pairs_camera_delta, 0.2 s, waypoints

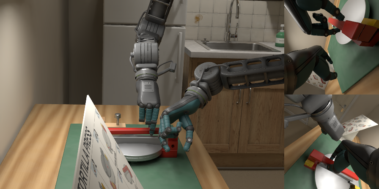R 27 98 1234, -3 96 27, 4 27 -96, 8, tips 15 30 124, 15 61 126, 7 45 63, -10 43 56. L 89 135 1112, 4 88 -47, 99 1 11, 20, tips 15 -22 124, 15 -72 126, 7 -44 74, -10 -41 66. Base. Camera 496, 4 -97 -25

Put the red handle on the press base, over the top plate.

R: position x=+0 y=+3 z=+2 rotation rx=-0.2 ry=+0.0 rz=+0.0 grip=-8 thumb thumb_x=+3 thumb_y=+25 thumb_z=-9 index index_x=+5 index_y=-25 index_z=-11 middle middle_x=+0 middle_y=+0 middle_z=+1 ring ring_x=+0 ring_y=+0 ring_z=+0 | L: position x=+0 y=+0 z=+0 grip=+1 thumb thumb_x=+0 thumb_y=+0 thumb_z=+0 index index_x=+0 index_y=+0 index_z=+0 middle middle_x=+0 middle_y=+0 middle_z=+0 ring ring_x=+0 ring_y=+0 ring_z=-1 | base forward=+0 left=+0 turn_left=+0.0
